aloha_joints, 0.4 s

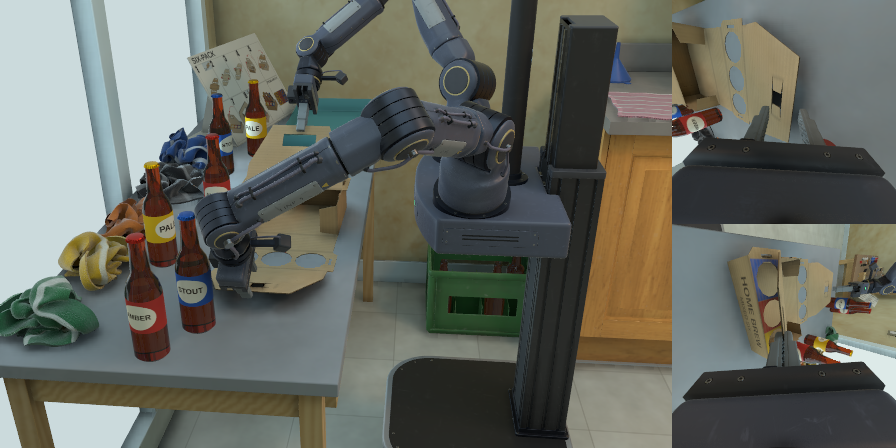R joints 31 33 29 103 18 50 -17, 461 -120 188, 3 75 -66, 1 66 75, 1. L joints 57 54 36 66 -16 76 -28, 476 422 70, -1 -58 -81, 2 81 -58, 42. Torso joints 534. Base. Camera 177 1523 719, 11 -90 -43, -99 -12 -1
[1.003, 0.939, 0.633, 1.148, -0.278, 1.333, -0.488, 0.38, 0.533, 0.581, 0.498, 1.795, 0.308, 0.869, -0.290, 0.01, 0.534, 0.000, 0.000, 0.000]

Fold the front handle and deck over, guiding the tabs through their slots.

[1.017, 0.945, 0.679, 1.191, -0.224, 1.349, -0.468, 0.38, 0.521, 0.580, 0.490, 1.799, 0.298, 0.860, -0.277, 0.00, 0.533, 0.000, 0.000, 0.000]
